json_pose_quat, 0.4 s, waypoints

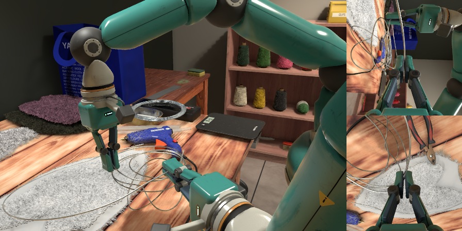R 610 -69 139, -6 10 -99, 77 64 1, 2. L 487 30 179, 48 -88 0, 0 0 100, 1. Camera 504 452 446, -5 -93 -37, -100 6 -2
{"right": {"position": [0.610, -0.069, 0.139], "rotation": [0.050, -0.426, -0.903, -0.029], "gripper": 0.002}, "left": {"position": [0.487, 0.030, 0.179], "rotation": [0.685, 0.686, 0.173, 0.174], "gripper": 0.001}}

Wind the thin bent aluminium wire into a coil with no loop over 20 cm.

{"right": {"position": [0.597, -0.063, 0.141], "rotation": [0.057, -0.294, -0.954, -0.034], "gripper": 0.000}, "left": {"rotation": [0.686, 0.686, 0.171, 0.172], "gripper": 0.000}}
